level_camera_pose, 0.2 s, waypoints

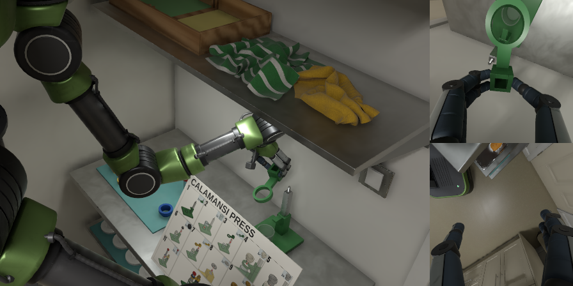R 244 974 394, 0 100 0, 100 0 7, 126, tips 0 -75 146, 12 74 147, -12 74 147. L 208 821 995, 44 88 17, -73 24 64, 30, tips 0 23 145, 12 -23 146, -12 -24 146. Base. Camera 1088, 2 59 80, 100 -4 0
R561744348500600500600500507126t500500500i500500500m500500500 L552705499544588517427524564030t500500500i500500500m500500500 B500500500

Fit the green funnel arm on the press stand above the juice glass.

L558706497532594513433513573016t500474490i500524490m500523491 B500499500
